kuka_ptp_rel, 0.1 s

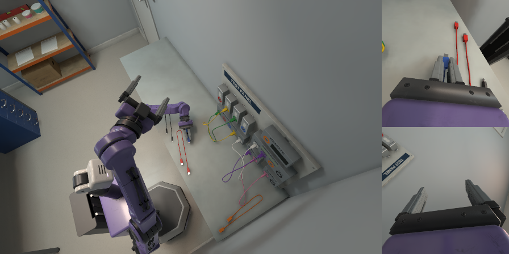R joints 157 1 104 31 89 82 -148, 407 62 784, 71 69 -16, -43 60 68, 94. L joints 72 56 98 80 110 100 -126, 500 198 41, -30 -81 -51, -94 35 0, 15. Torso joints 689. Base. Camera 388 -331 1235, 12 44 -89, 87 -48 -12

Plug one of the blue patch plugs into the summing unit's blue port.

R: PTP_REL {A1 0.04, A2 -0.05, A3 0.00, A4 -0.04, A5 -0.01, A6 0.02, A7 0.01}
L: PTP_REL {A1 -0.39, A2 4.54, A3 1.89, A4 6.86, A5 2.93, A6 -7.39, A7 8.48}
L: GRIP(0.0)
